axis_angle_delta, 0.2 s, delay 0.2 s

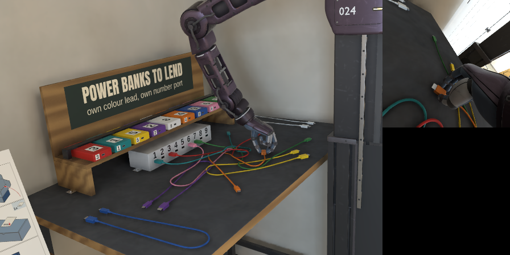R -65 -340 855, 0 0 -100, -47 88 0, 13, tips 12 27 104, 20 52 106, 5 52 104, -8 34 52, -18 33 47. Base. Camera 1058 238 1322, -76 -58 -29, -59 81 -9

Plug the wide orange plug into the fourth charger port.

position: 0.0 -0.1 -0.2; rotation: -0.74 -0.53 0.42 0.1; gripper: 0.0; thumb: 0.2 1.4 -0.5; index: -0.1 -0.9 -0.3; middle: -0.1 -0.5 -0.2; ring: 0.0 0.1 0.0; little: 0.0 0.0 0.0
